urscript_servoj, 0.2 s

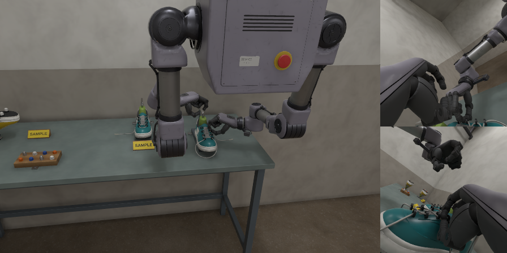R joints 6 0 77 87 -73 -93, 445 -16 890, 19 72 -66, 23 63 75, 0, tips 16 39 108, 21 53 109, 5 44 70, -11 40 61, -27 38 56. L joints -5 -1 117 70 -82 -64, 400 36 1010, 16 -62 -77, -22 74 -64, 6, tips 15 -31 109, 22 -61 110, 5 -43 74, -11 -40 66, -27 -38 59. Torso joints 587. Base. Camera -737 297 1496, 89 -16 -43, -17 -99 3
servoj([0.0969, 0.0020, 1.3522, 1.5263, -1.2738, -1.6275]) # right
rq_move(255) # right
set_thumb([0.016, 0.039, 0.108]) # right
set_index([0.021, 0.053, 0.109]) # right
set_middle([0.005, 0.044, 0.070]) # right
set_ring([-0.011, 0.040, 0.061]) # right
set_little([-0.027, 0.038, 0.056]) # right
servoj([-0.0872, -0.0227, 2.0341, 1.2292, -1.4230, -1.1177]) # left
rq_move(239) # left
set_thumb([0.015, -0.031, 0.109]) # left
set_index([0.022, -0.061, 0.110]) # left
set_middle([0.005, -0.043, 0.074]) # left
set_ring([-0.011, -0.040, 0.066]) # left
set_little([-0.027, -0.038, 0.059]) # left
set_torso([0.587])
set_base([0.000, 0.000, 0.0000])

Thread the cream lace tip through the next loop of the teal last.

servoj([0.0962, 0.0027, 1.3506, 1.5269, -1.2739, -1.6305]) # right
set_thumb([0.017, 0.042, 0.106]) # right
set_index([0.021, 0.050, 0.107]) # right
set_middle([0.005, 0.044, 0.068]) # right
set_ring([-0.011, 0.041, 0.060]) # right
set_little([-0.027, 0.038, 0.055]) # right
rq_move(240) # left
set_ring([-0.012, -0.040, 0.065]) # left
set_base([0.000, 0.000, -0.0001])
